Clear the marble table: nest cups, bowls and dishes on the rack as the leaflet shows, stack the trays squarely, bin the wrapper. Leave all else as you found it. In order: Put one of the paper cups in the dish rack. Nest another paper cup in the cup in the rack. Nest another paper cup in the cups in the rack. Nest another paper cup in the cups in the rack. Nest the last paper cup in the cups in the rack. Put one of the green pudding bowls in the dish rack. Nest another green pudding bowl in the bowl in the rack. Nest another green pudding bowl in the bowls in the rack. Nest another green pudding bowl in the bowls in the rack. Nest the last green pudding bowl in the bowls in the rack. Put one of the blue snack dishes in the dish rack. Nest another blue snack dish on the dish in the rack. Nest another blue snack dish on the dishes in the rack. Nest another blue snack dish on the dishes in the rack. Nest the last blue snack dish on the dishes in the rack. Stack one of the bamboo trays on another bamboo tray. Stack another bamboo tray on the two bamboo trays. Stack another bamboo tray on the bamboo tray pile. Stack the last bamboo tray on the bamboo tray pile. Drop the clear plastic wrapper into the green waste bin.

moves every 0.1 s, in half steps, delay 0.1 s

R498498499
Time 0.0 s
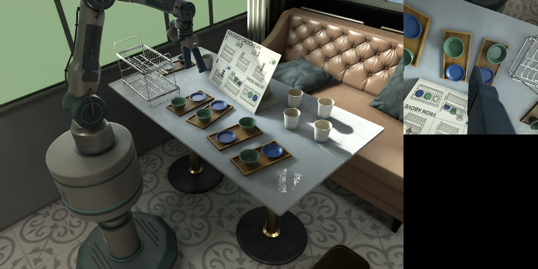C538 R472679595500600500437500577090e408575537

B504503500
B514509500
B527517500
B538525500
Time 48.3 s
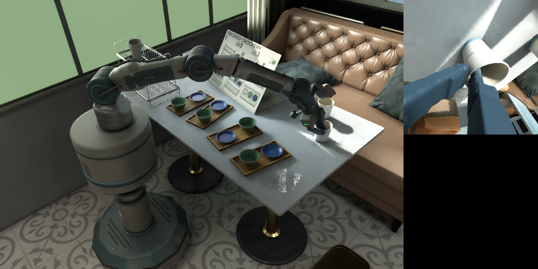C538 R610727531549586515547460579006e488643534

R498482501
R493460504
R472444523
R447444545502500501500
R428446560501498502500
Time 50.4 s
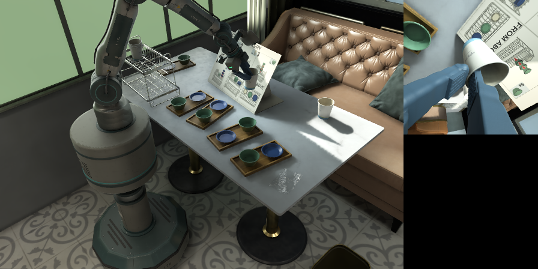C538 R537690590545587519544460580006e434578559

R409468567501496502500
R407468567
R407468567
R407466567502498501500
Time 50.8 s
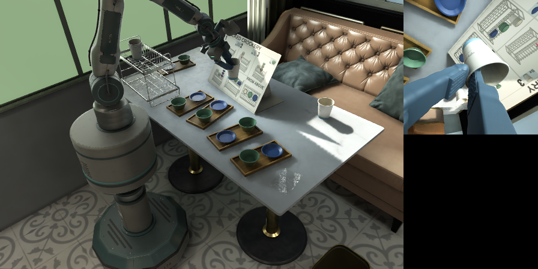C538 R518684604544588520543460581006e419572561

R407468567502496501500
R408468565
R407470567499496502500
R407470567
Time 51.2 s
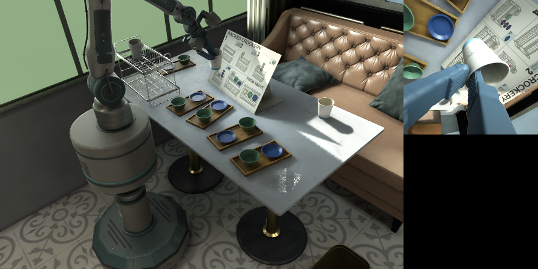C538 R499677617544587521542459581006e405569559

R406470564
R407470562502498501500
R405472562502496501500
R404472564
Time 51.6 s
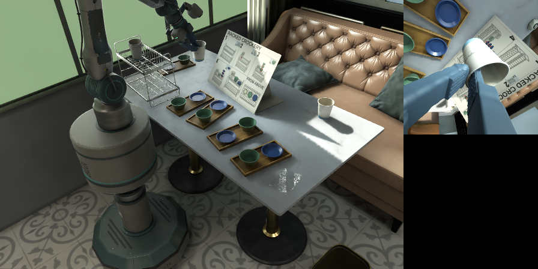C538 R479671630544587521541460582006e396568555

R404472564499496502500
R405474562
R405474562500496500500
R403474561
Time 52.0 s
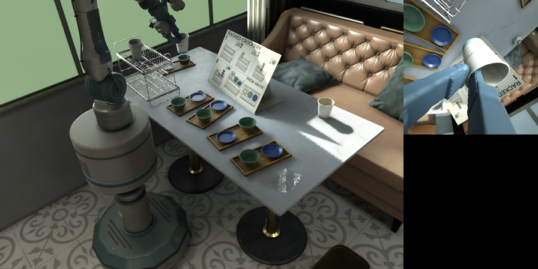C538 R459666643544587522539460583006e393568553

R401476561
R403476559500498500500
R401478559500496500500
R400478558500496500500
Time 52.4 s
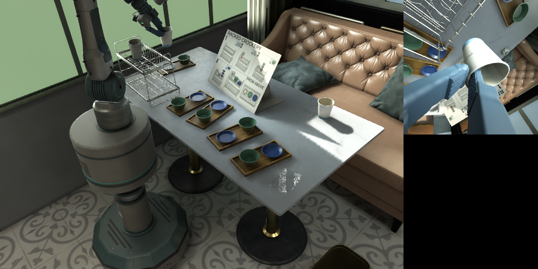C538 R439661656545587522537459584006e392568556

R400480556
R400482556498498499500
R400484556498496499500
R398488556
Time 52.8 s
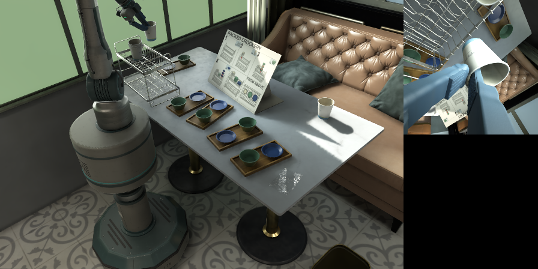C538 R418657667545586523535460584006e391569564

R402494548500498500500
R422506538500498500500
R447514524
R476510512
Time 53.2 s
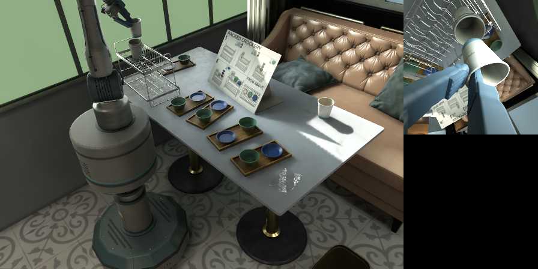C538 R398657678546586523533460585006e386571575

R493502502
hold
R499496496500498500500
hold
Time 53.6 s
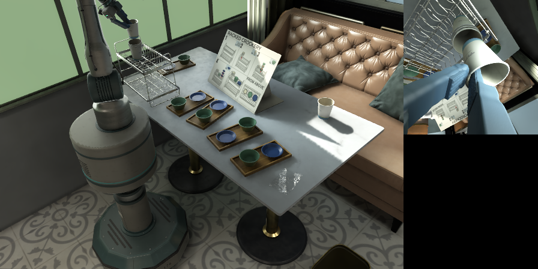C538 R395658679545586523533460586006e385572577

R499498498
hold
hold
R502496494
hold
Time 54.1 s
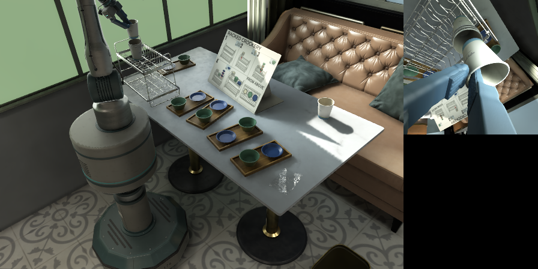C538 R395658679545586523532460586006e385572577

R502498494
hold
hold
hold
R499518496
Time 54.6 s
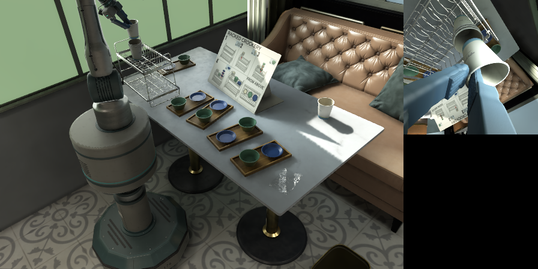C538 R395658679545586523532460586006e385572577

R497544495
R497566497
R499572498
R499568498
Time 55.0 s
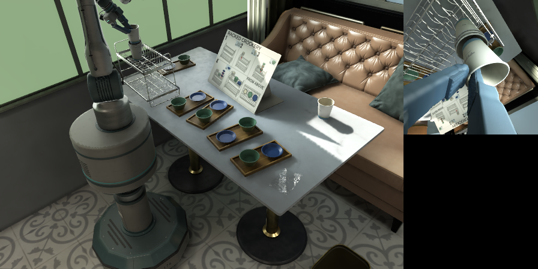C538 R395667679546586523532460586006e384573580

R499556496
R499538496
R499524496500500500511
R501514496
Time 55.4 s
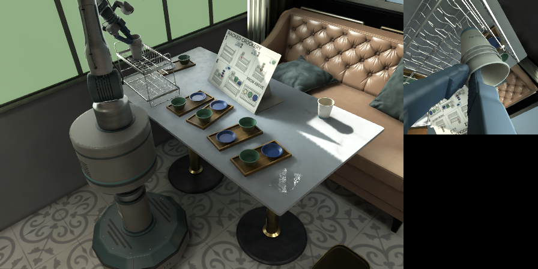C538 R395679679546586523532460586006e383575585

hold
R502500501
R501498502
hold
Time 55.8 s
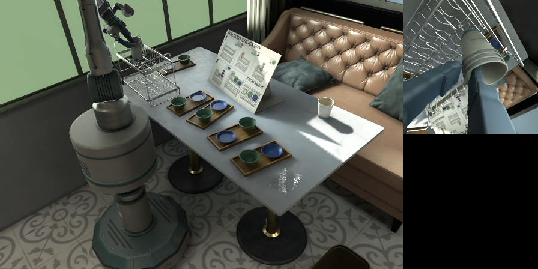C538 R395681679546586523532460586017e383575586

hold
hold
R497474497
R495450496
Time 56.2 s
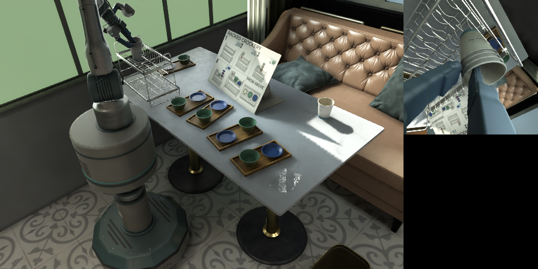C538 R395682680546586523532460586017e383575587

R500436492
R515440484499502502500
R548456466499504502500
R577472450499504502500
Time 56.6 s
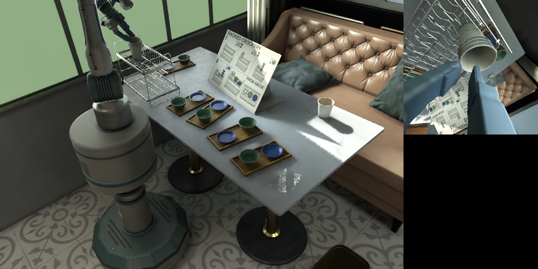C538 R395672679545586523532460586017e384573581

R591486437499504502500
R593492438499504502505
R595496438498506501500
R595498438498506501500
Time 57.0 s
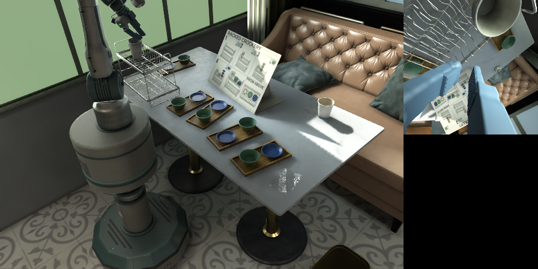C538 R414667667544587521536462585020e390570569

R595500440498506499500
R595502440498506499500
R597502441
R599504441500506500500
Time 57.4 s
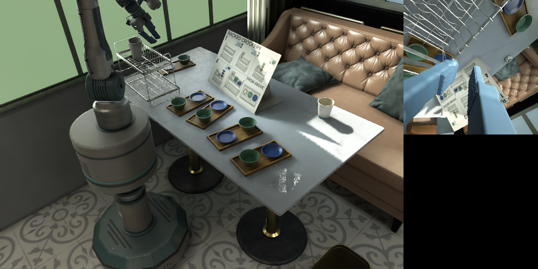C538 R434668655543588518540463584022e393568560

R599506441
R598506443499506498500
R598508443499506498500
R597508445499506498500
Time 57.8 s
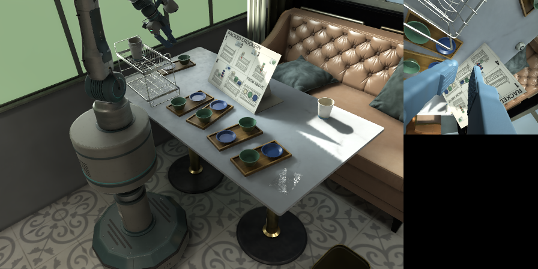C538 R455670643543589516543464583022e394568556

R599510446499506498500
R599510446499506498500
R601510448499506496500
R601512448499506496500
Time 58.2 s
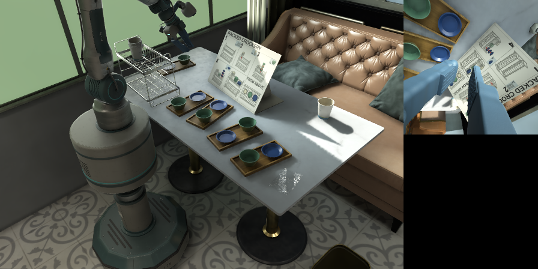C538 R473672634544589514546464581022e398568558

R599514448499506496500
R600514450499506496500
R600514450499506496500
R600514450499506496500
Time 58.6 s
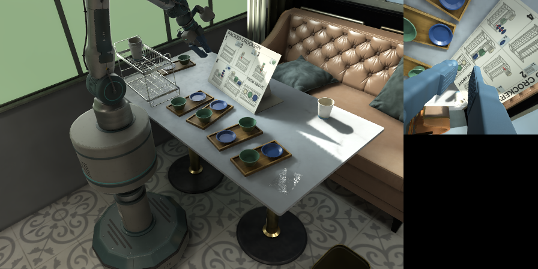C538 R497675622546588512549463579022e406569562

R600516450501506496500
R601516453502506494500
R603518455500506494500
R601518455500506494500
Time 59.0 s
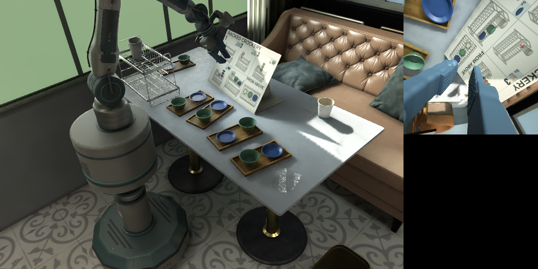C538 R516678613548587511551462577022e418572564

R600520457500506494500
R600520457500506494500
R602520457502506494500
R602522459502506494500
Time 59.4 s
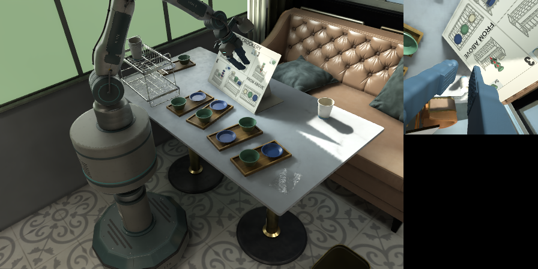C538 R540683603551585509553460575022e432578566

R602524459502506492500
R601524461500506492500
R601524461500506492500
R601526463502506492500
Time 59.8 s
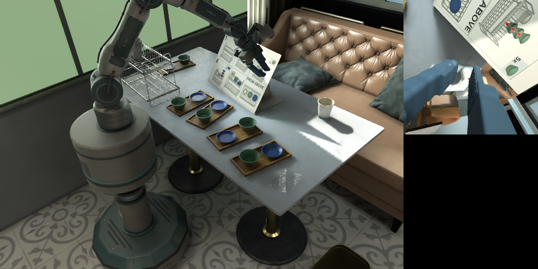C538 R559688595554584508554458572022e448587565

R600528465502506492500
R602528465503506490500
R601530467503506490500
R601532469503506490500
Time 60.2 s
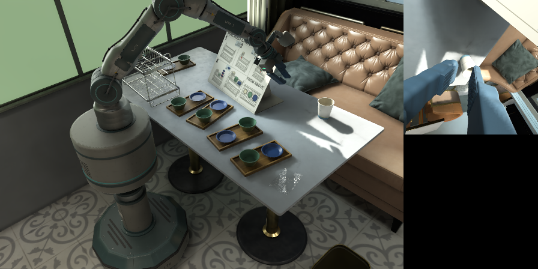C538 R583695586559581507556454569022e463599564

R599534469501504490500
R598536471503504490500
R596540472503506490500
R590544477503506490500
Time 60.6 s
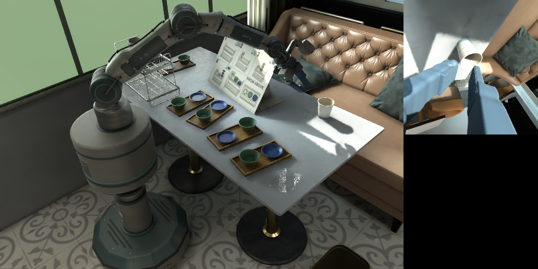C538 R602701580562578506555450567022e477616561

R567544484503504490500
R542538492502502492500
R517520499
R503506503
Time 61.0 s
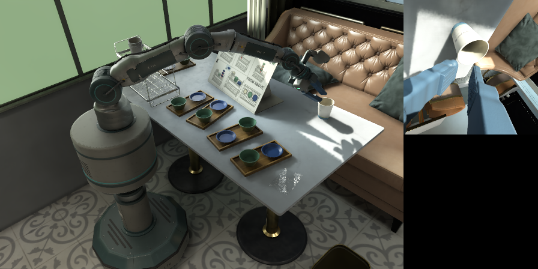C538 R620711575567574505555446564022e486635560

hold
hold
hold
hold
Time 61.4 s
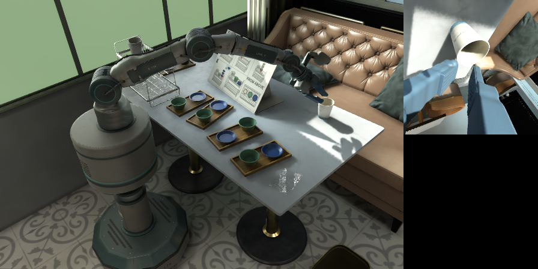C538 R621712575567574505555445563022e487637560

R495496503
hold
R495494503
hold
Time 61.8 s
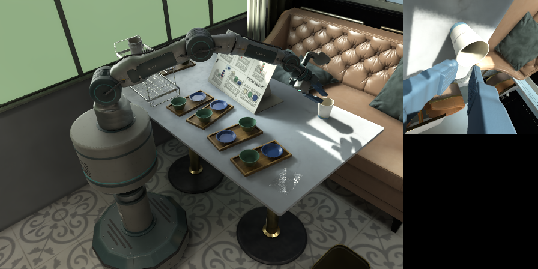C538 R621712576567574505555445563022e487637560

hold
hold
R500512500
R504530499501500498500
R507544498
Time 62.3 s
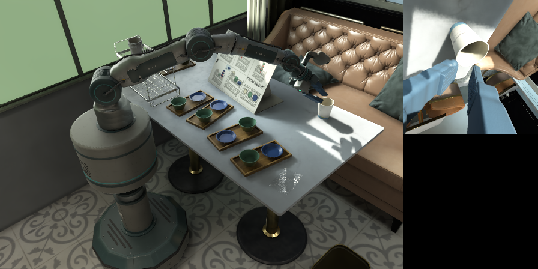C538 R621713576567574505555445563022e487637560

R507542498
R506536500
R504528499500500500485
R501518498
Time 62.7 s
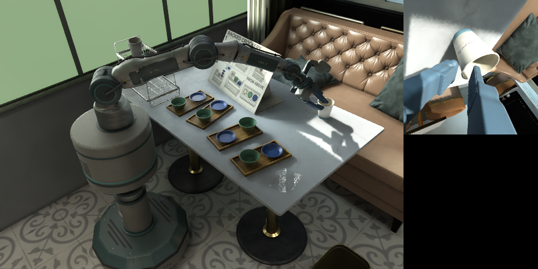C538 R623723576568573506554445563022e489646560

R499512498
hold
R496498499
hold
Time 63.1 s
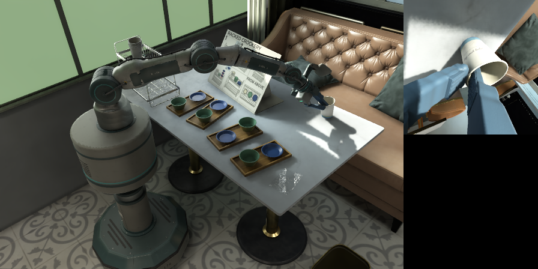C538 R624726575568573506554445563006e490649560

R496498499
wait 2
R496478499
R494454500
R475430499498496501500
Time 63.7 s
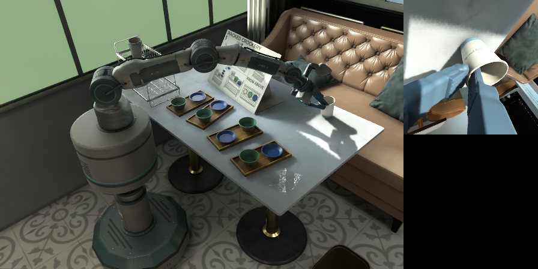C538 R624724575568573506554445563006e490648560

R454422499497492503500
R431420501496488505500
R415426504496488507500
R406430508496488507500
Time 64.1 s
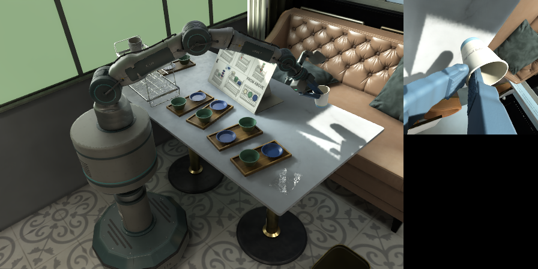C538 R613709575566575508551448568006e484629559

R401436511496488507500
R400440514496486507500
R399444518496486507500
R398446520496486507500
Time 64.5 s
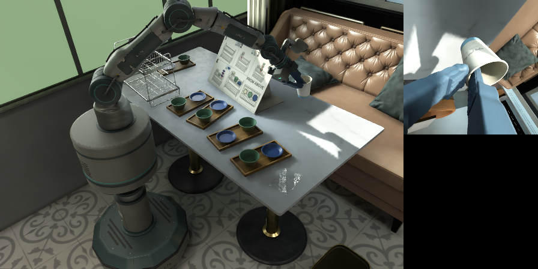C538 R593696577562578512547452574006e470606558

R397448524498486508500
R397450526498486506500
R396454528498486506500
R395456532498486506500
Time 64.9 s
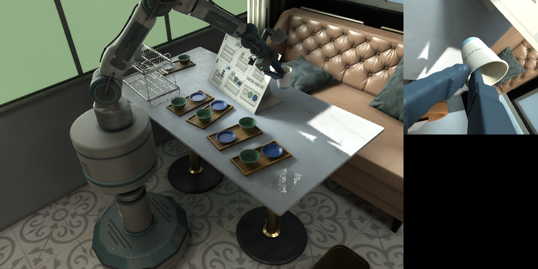C538 R574687581558580516542454579006e454590558

R396456536498486506500
R397458538498486506500
R397460538498486506500
R396462540499486504500
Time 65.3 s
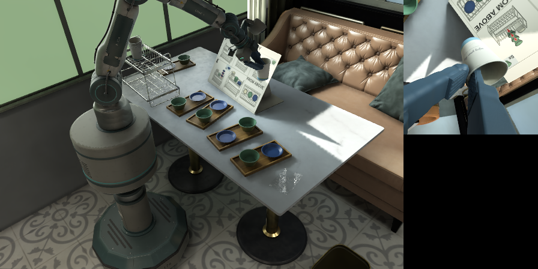C538 R550677589554582520534457584006e436579558

R398462543501486504500
R397464547501486504500
R399466547501486504500
R398468549501486502500
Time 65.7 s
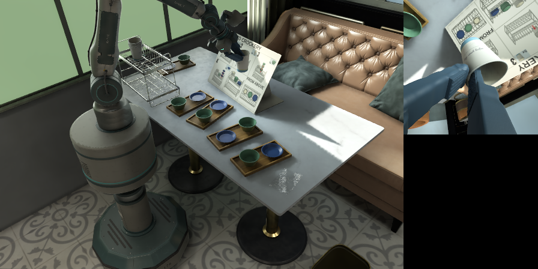C538 R528670597550583525526458587006e419572557

R397468551501486502500
R397470553501486502500
R399470554501486502500
R400472556501486502500
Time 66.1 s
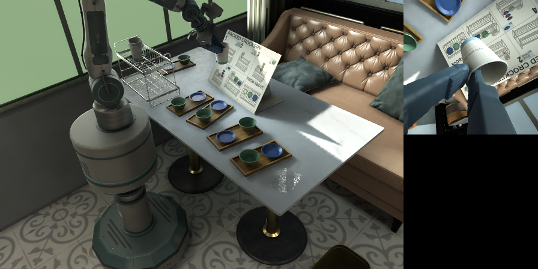C538 R510665606547583530519458589006e402568554

R400474558503486503500
R400476558503486503500
R401476561504486501500
R400476562504486501500
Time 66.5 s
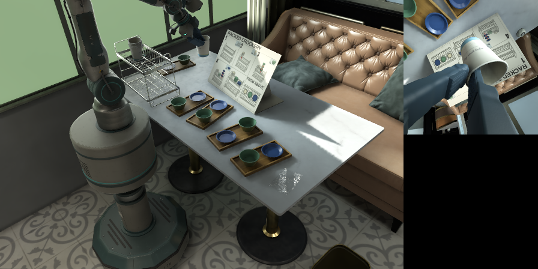C538 R486660619543583535510457590006e389568548

R400478562504486501500
R402480565504486501500
R402482565504486501500
R403482567506486502500
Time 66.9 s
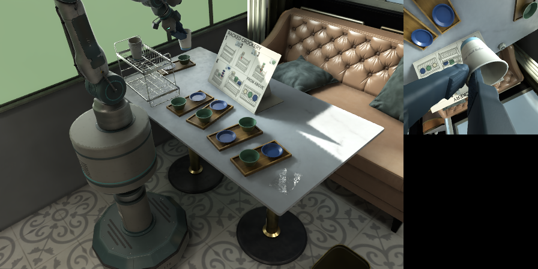C538 R466656631540582541502455589006e382568540

R403484567506486500500
R402486569506486500500
R401486569504486499500
R402488571504486499500
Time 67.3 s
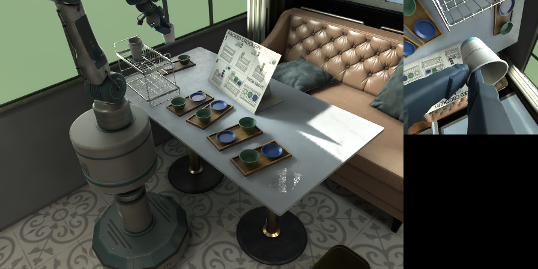C538 R448654643537581546494453588006e383569535

R404490572506486500500
R404492572506486500500
R403494574506488500500
R405496574507488498500
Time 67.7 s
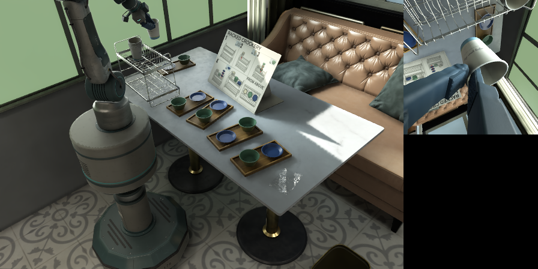C538 R426652659534578552484450585006e388568538

R407500575507488498500
R407504575509486498500
R412508572509488498500
R431514557507490498500
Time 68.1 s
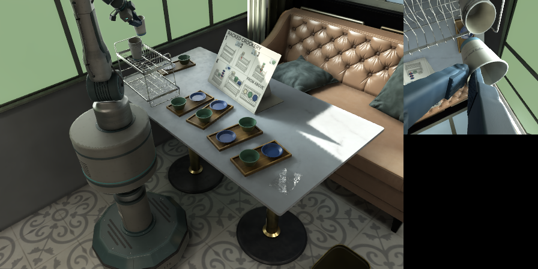C538 R410652673532576557477447582006e391568548

R451516540504492499500
R473510519
hold
hold
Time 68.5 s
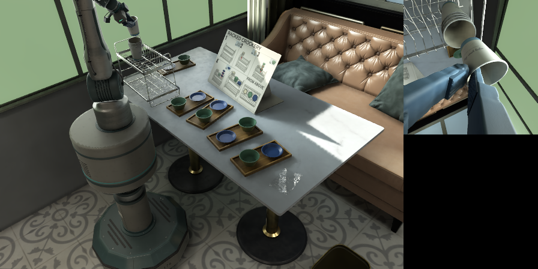C538 R399656682530574561473445579006e390568557

hold
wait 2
R501498496
R502498494
R502496494
